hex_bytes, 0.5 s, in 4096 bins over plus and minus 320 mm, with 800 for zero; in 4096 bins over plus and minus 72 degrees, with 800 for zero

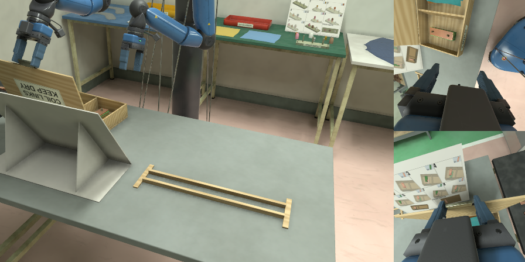R -526 384 1036, -23 82 -53, -92 0 39, 67. L -240 478 1274, -14 93 -34, 37 36 86, 94. Base. Camera 672, 3 51 86, 100 -5 0

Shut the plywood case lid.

7D17FF7CA7FE80C7FD6B7800800800800800800009800800800
